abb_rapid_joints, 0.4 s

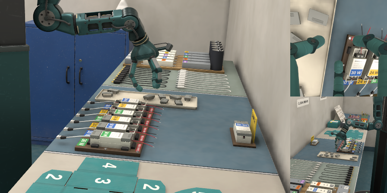R joints 26 -14 112 23 -69 108, 352 -131 80, 9 -32 -94, -81 -57 12, 57, tips 0 -36 152, 32 18 152, -32 19 153. Torso joints 828. Base. Camera -401 -1351 462, 49 82 -28, 86 -50 5
MoveAbsJ [26.4,-13.7,111.9,23.2,-69.1,108.2], vmax, fine, tool0;
g_MoveTo 57.0;
Set_thumb [0.0,-36.3,152.4];
Set_index [32.0,18.5,152.2];
Set_middle [-32.2,18.6,152.9];
Set_torso [828.3];
Set_base [0.0,0.0,0.0];

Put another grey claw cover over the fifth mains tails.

MoveAbsJ [11.8,-9.9,103.6,19.6,-64.8,108.7], vmax, fine, tool0;
g_MoveTo 57.2;
Set_thumb [0.0,-36.2,151.7];
Set_index [31.8,18.2,152.1];
Set_middle [-31.9,18.9,153.0];
